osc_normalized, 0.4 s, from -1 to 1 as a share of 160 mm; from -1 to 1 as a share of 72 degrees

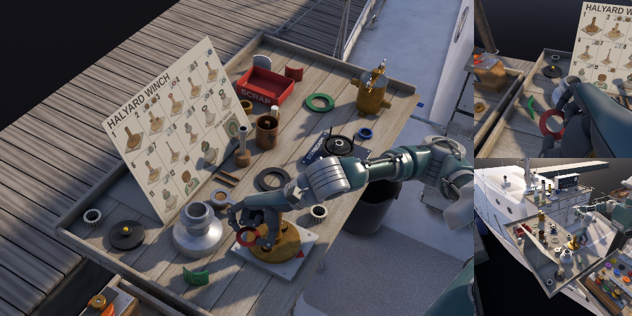R 499 66 136, -9 52 -85, 98 18 1, 28, tips 17 18 107, 16 78 108, 6 45 65, -10 42 58, -22 42 52. Base. Camera 7 580 1094, 50 -49 -71, -69 -72 1

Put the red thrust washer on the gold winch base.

[0.088, -0.455, 0.157, -0.002, 0.005, -0.145, 0.72, 0.000, 0.006, 0.001, -0.001, -0.011, 0.000, 0.000, 0.001, -0.006, -0.006, 0.006, -0.011, 0.000, 0.000, 0.000, 0.000, 0.000, 0.000]
